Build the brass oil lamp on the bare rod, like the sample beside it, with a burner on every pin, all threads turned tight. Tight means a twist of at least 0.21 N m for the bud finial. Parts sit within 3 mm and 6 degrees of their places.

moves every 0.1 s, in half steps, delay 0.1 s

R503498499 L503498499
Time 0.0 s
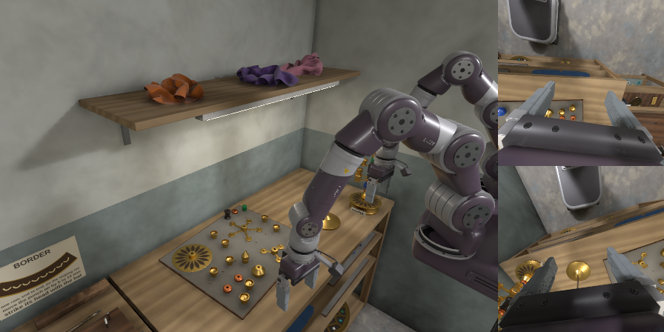C526 R620644490500600500425500434094e653527476 L533655386499600500425499434094e569538390

R504490505 L499496506
R508478514500502500500 L493492519500504500500
R512458526500500500500 L482486541500498500500
R519436538500494500500 L472480560500488500500
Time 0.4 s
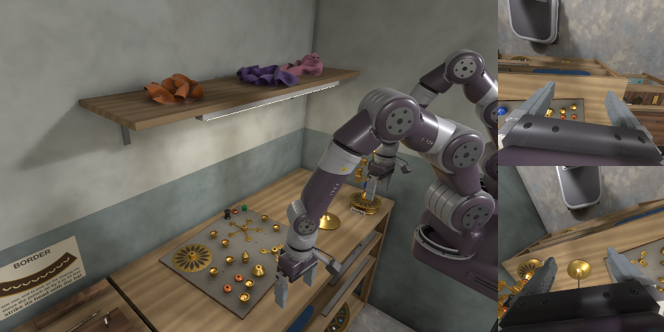C526 R621639492500600500425500434094e657524476 L531654390500600500424500434094e569538392

R525420548500484500500 L468478567500476500500
R527410552500476500500 L472480565500468500500
R529404553503476502500 L478482559502464501500
R531404552506480506500 L481482554502462501500
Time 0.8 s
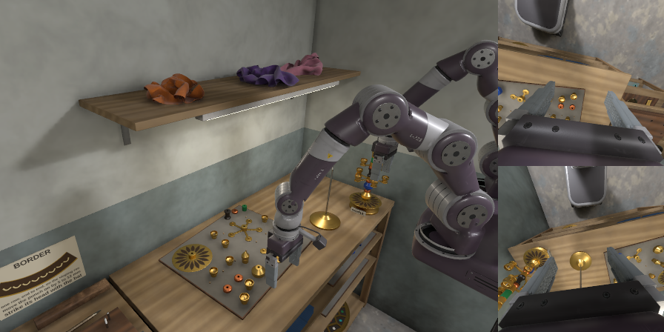C526 R626622503498600501434499425094e670517474 L524650404500600500440500420094e568538400

R535406550512492512500 L483482555502462501500
R538406549516508517500 L485482559502464501500
R541408548521518520500 L487480572501466506500
R541414544522520521500 L490476585504472509500
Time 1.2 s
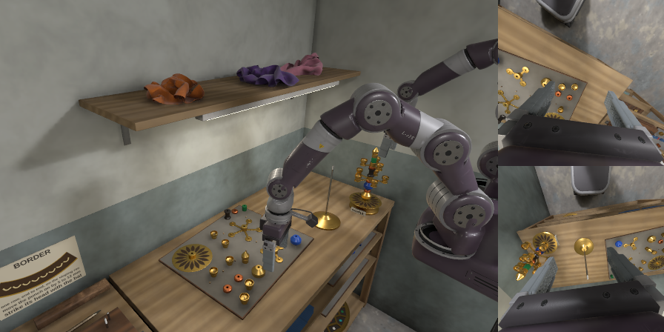C526 R633602513487599511433500426094e685512466 L521646416499600500463500407094e568538407

R540416541524520522500 L493472599505486515500
R541418540524518522500 L498472607507506519500
R542418538524518522500 L504472608510520522500
R544418536525520520500 L511472605511526523500
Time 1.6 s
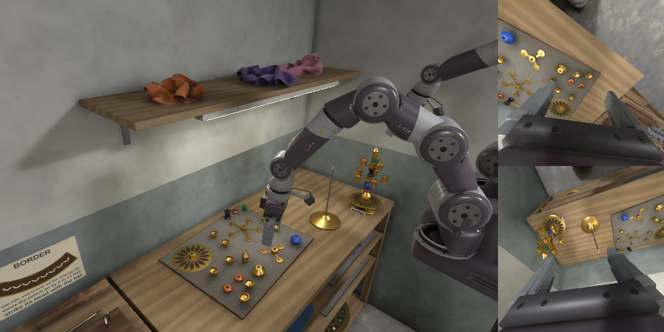C526 R641586521474592529424499435094e698511454 L520641438487599504463499407094e573536416

R548414536526522518500 L516470604513528524500
R552410537527522517500 L522472602515528526500
R552410534522522514500 L527472601516526524500
R549416530515520509500 L532472602516526524500
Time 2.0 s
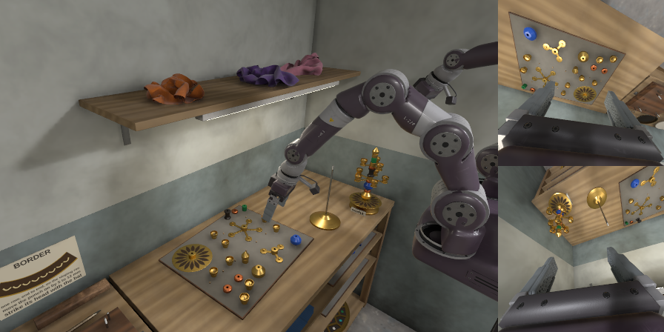C526 R651568528469582549415499447094e704513442 L524636459472594517447499415094e581533423

R540432527510516504500 L538474603517528522500
R528456519504512500500 L544474604518528520500
R515478509 L549474603519526519500
L553474601517526518500
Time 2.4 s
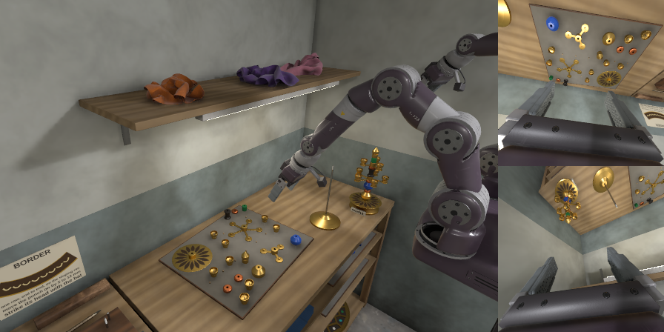C526 R657558532472579554411500455094e703514439 L532630481463587534432500426094e588531428

L561476596515526514500
R501498498502500501500 L566476595513526510500
L566476587509524508500
L560480574506522506500
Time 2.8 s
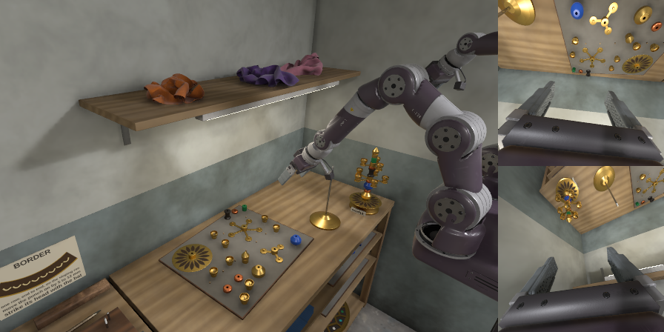C526 R657557532472579555411500455094e703514439 L544626499464580547421500439094e594531433

L546486554503516502500
L531492533502510501500
L518494516
hold
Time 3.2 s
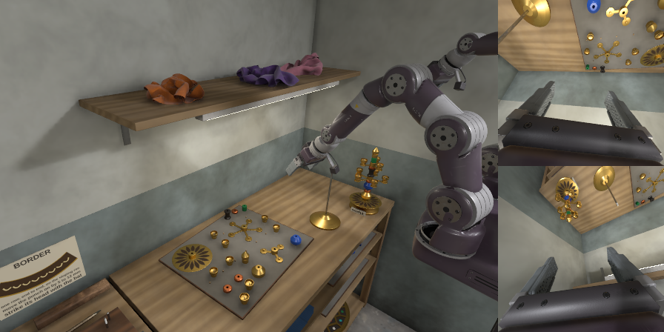C526 R657558532472579555411500455094e703514439 L550624507467579551416500446094e597531435

hold
hold
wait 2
R502498497
L502498497
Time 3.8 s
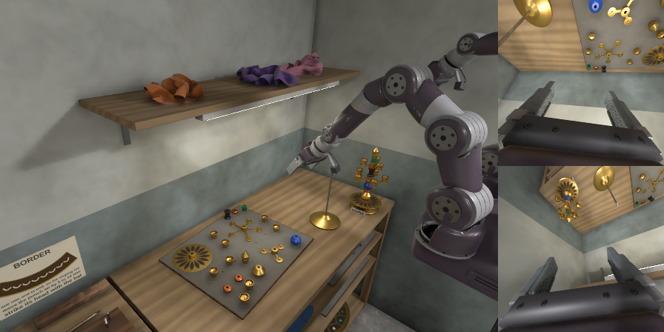C526 R657558532472579555411500455094e703514439 L551624508467579551416500446094e597531435

hold
hold
hold
R501498498 B501499501
B509495505
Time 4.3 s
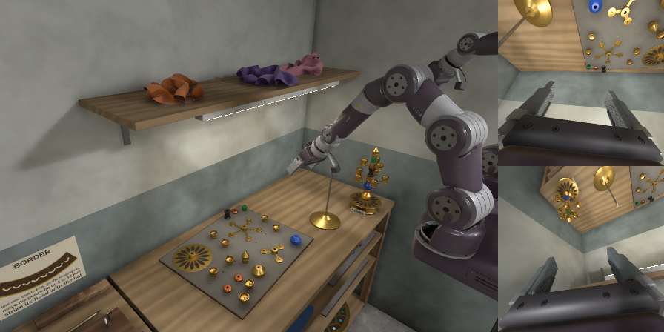C526 R657557532472579555411500455094e703514439 L551624507467579551416500446094e597531435

B522489513
B536482521
B545477527
B550474530
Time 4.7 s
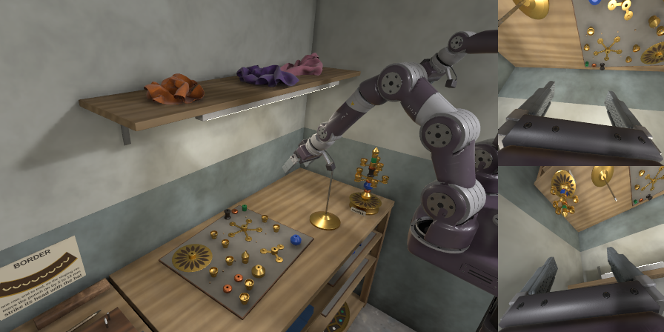C526 R647557544469578554413500450094e698514455 L543623514464579550419500441094e592531446

B547476528
B540479523
B527486516
hold
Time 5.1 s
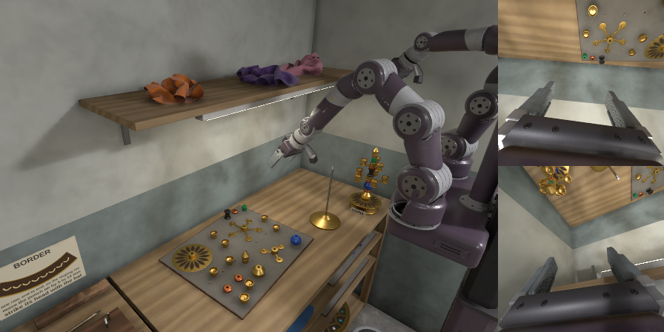C526 R633558564466579551417500444094e691514474 L531624526461579547423500436094e586531458

hold
hold
hold
hold
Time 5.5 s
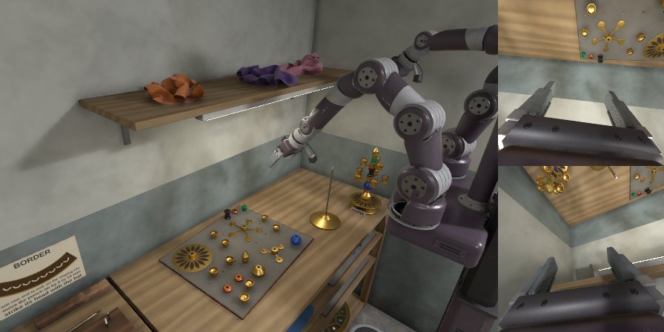C526 R634557560465578551417500444094e691514475 L532623523460579547423500436094e586531458

hold
hold
hold
hold
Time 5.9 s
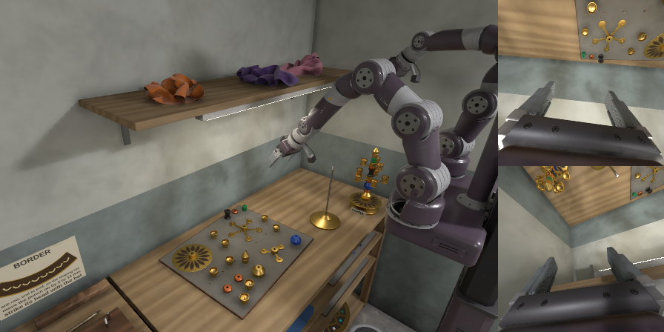C526 R633558563465579551417500444094e691514475 L531624525461579547423500436094e586531459

hold
R501504498 L501504498
R500514500e499514502 L500514500e500514500
R500524500e500526500 L500524500e500526500
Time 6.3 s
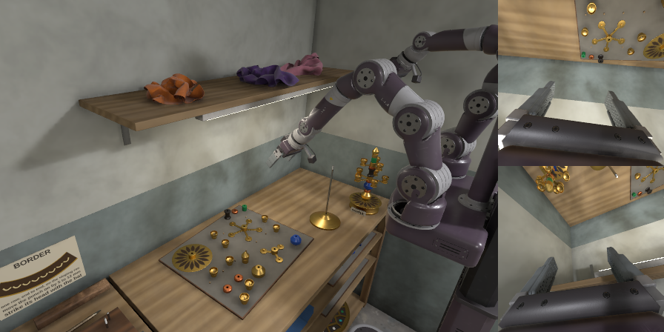C526 R633559562465579551417500444094e691514475 L531625524461579547423500436094e586532459

R501532498e500538500 L501532498e501536498
R501538498e500540500 L501538498e500540500
R502548497e500544500 L501548498e498546503
R501550498e500544500 L501550498e498548503
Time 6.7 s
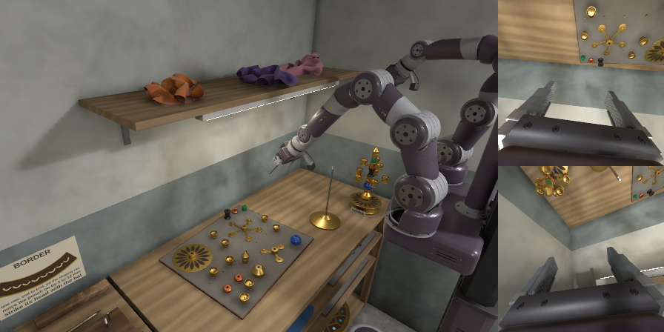C526 R633567562465579551417500444094e691523475 L531634524461579547423500436094e586540459

R501550498e500544500 L501550498e499548502
R501544498e500542500 L501542498e500544500
R501542498e500542500 L501540498e500542500
R501538498e500542500 L501538498e500540500
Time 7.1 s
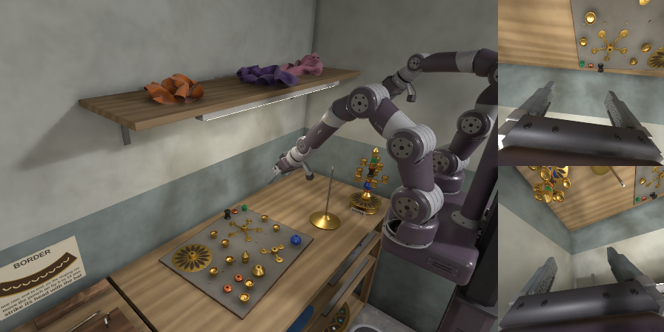C526 R633577562465579551417500444094e691532475 L531644524461579547423500436094e585550459

R501540498e500542500 L501540498e500542500
R501538498e500542500 L501540498e500542500
R501540498e500542500 L501542498e500542500
R502540497e500544500 L503540499e500542500
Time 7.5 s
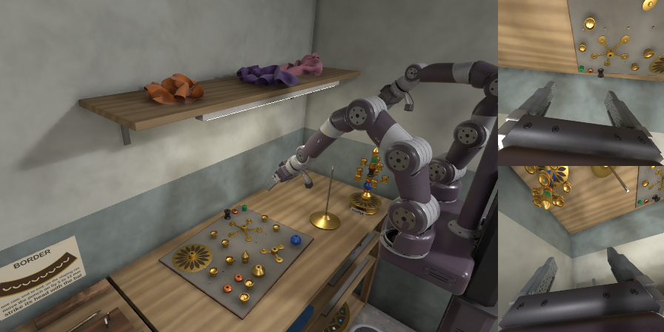C526 R633586562465579551417500444094e691540475 L531652524461579547423500436094e585559459

R502542497e500544500 L503542499e500544500
R501540498e500544500 L501540498e500544500
R501542498e500544500 L500540500e500544500
R501544498e500544500 L500542500e500544500
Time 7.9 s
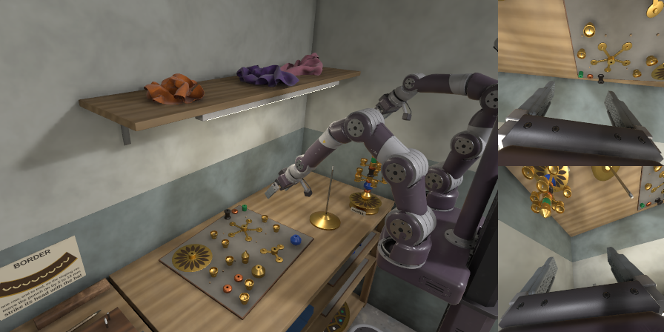C526 R633595562465579551417500444094e691550475 L531661524461579547423500436094e585568459

R501542498e500544500 L501542498e500544500
R501542498e500544500 L501542498e500542500
R501540498e500544500 L501540498e501542498
R501540498e500544500 L501540498e501542498
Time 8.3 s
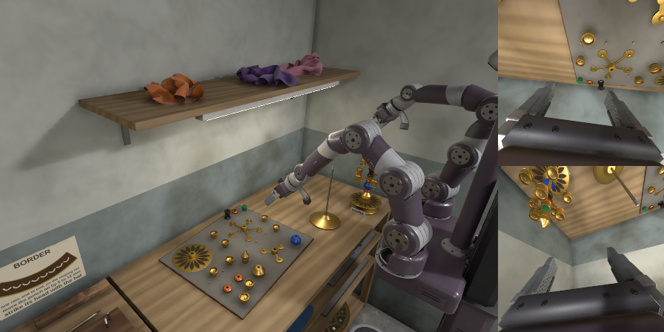C526 R633604562465579551417500444094e691559475 L531670524461579547423500436094e585577459

R503542499e500544500 L501542498e500544500
R503542499e500544500 L501542498e500544500
R501542498e500544500 L501542498e500544500
R501538498e500544500 L501538498e501542498
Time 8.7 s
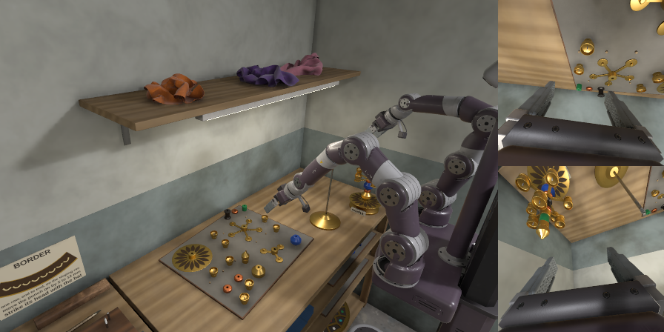C526 R633613562465579551417500444094e691568475 L531680524461579547423500436094e585586459

R501530498e500542500 L501530498e503538495
R501520498e500532500 L501520498e503528495
R501510498e500516500 L501510498
hold
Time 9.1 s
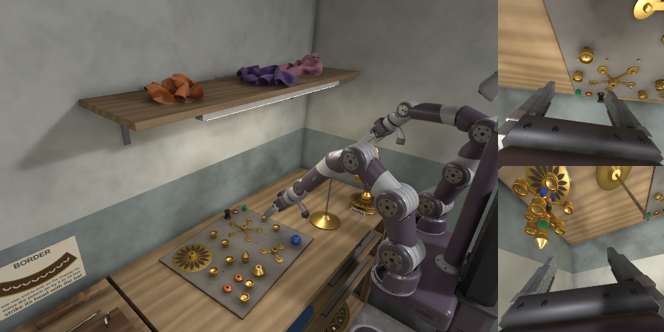C526 R633618562465579551417500444094e691574475 L531684524460579547423500436094e586592458

hold
L494508510500500500460
L486516522500500500460
R501500498 L475528536500502500460
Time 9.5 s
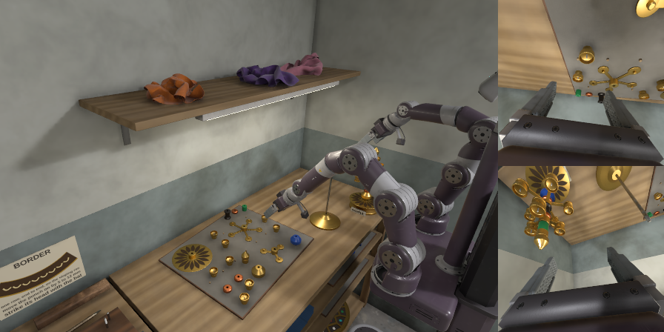C526 R633618562465579551417500444094e691574475 L530686527461579547423500436058e585594460

L466534547502502501487
L463538552
L466534552
L473526540
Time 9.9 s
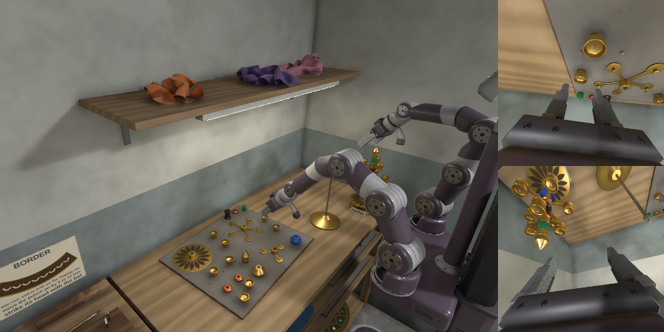C526 R633618562465579551417500444094e691574475 L522694537461579547423500436045e578603469

L482516526
L493506512
L498500503
hold
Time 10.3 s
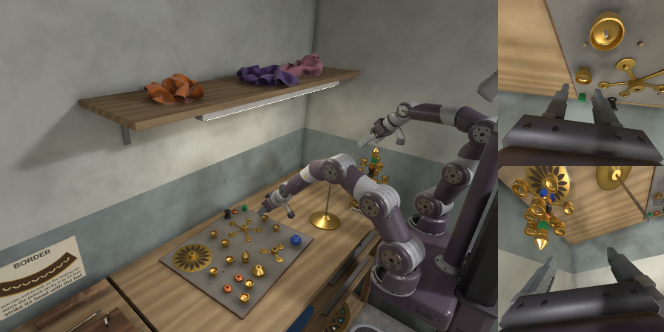C526 R633618562465579551417500444094e691574475 L520696541461579548423500436045e576607471

hold
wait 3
L501496498
hold
hold
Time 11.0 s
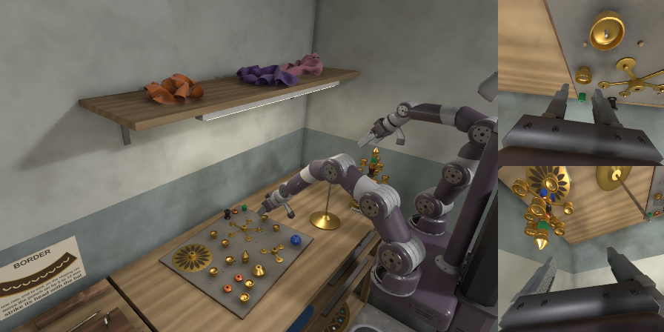C526 R633618562465579551417500444094e691574475 L520696541461579548423500436045e576607471

hold
L501510498
L502522497
L502526497
L502518497
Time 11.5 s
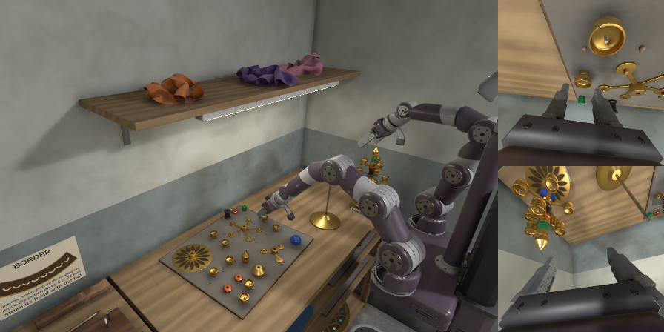C526 R633618562465579551417500444094e691574475 L520699541461579548423500436045e575609472

L502510497
hold
hold
hold
L500498500500502500460
